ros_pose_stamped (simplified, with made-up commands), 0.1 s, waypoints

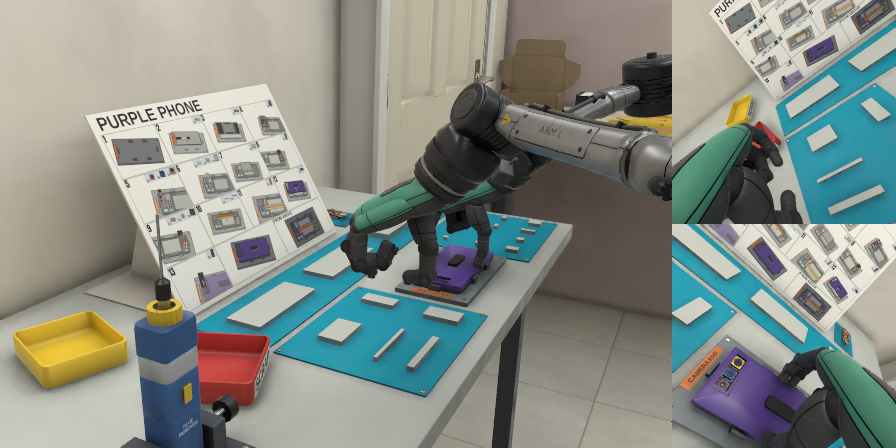R 538 -15 883, 1 -3 -100, 100 0 1, 59, tips 14 11 124, 23 83 125, 6 86 125, -10 42 56, -22 42 51. L 507 301 959, 0 0 -100, -100 -9 0, 17, tips 17 -24 107, 17 -69 108, 7 -43 74, -10 -41 66, -21 -39 60. Base. Camera 216 945 1263, 46 -83 -31, -87 -49 1
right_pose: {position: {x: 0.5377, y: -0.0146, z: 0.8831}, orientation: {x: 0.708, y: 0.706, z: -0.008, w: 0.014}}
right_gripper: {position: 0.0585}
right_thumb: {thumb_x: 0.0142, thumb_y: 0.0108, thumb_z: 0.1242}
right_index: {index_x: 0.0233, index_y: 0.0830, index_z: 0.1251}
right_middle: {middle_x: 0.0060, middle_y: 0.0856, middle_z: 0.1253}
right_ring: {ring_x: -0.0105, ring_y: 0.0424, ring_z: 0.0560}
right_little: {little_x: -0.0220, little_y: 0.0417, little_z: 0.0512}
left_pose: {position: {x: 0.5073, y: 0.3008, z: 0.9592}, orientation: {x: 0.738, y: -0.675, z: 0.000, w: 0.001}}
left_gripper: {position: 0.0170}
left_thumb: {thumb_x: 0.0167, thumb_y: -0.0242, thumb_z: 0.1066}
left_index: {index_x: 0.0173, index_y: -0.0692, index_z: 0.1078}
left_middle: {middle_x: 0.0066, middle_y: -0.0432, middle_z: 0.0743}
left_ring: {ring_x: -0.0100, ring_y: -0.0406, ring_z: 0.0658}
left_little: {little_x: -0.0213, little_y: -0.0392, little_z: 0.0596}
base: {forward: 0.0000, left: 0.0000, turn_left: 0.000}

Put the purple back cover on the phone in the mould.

right_pose: {position: {x: 0.5374, y: -0.0148, z: 0.8833}, orientation: {x: 0.707, y: 0.707, z: -0.007, w: 0.012}}
right_gripper: {position: 0.0434}
right_thumb: {thumb_x: 0.0152, thumb_y: 0.0148, thumb_z: 0.1242}
right_index: {index_x: 0.0233, index_y: 0.0840, index_z: 0.1251}
right_middle: {middle_x: 0.0060, middle_y: 0.0826, middle_z: 0.1243}
right_ring: {ring_x: -0.0105, ring_y: 0.0414, ring_z: 0.0590}
right_little: {little_x: -0.0210, little_y: 0.0387, little_z: 0.0542}
left_pose: {position: {x: 0.5074, y: 0.3010, z: 0.9596}, orientation: {x: 0.738, y: -0.675, z: 0.003, w: 0.001}}
left_gripper: {position: 0.0164}
left_thumb: {thumb_x: 0.0166, thumb_y: -0.0240, thumb_z: 0.1066}
left_index: {index_x: 0.0173, index_y: -0.0693, index_z: 0.1078}
left_middle: {middle_x: 0.0066, middle_y: -0.0431, middle_z: 0.0743}
left_ring: {ring_x: -0.0102, ring_y: -0.0407, ring_z: 0.0650}
left_little: {little_x: -0.0206, little_y: -0.0392, little_z: 0.0591}
base: {forward: -0.0002, left: -0.0001, turn_left: 0.000}
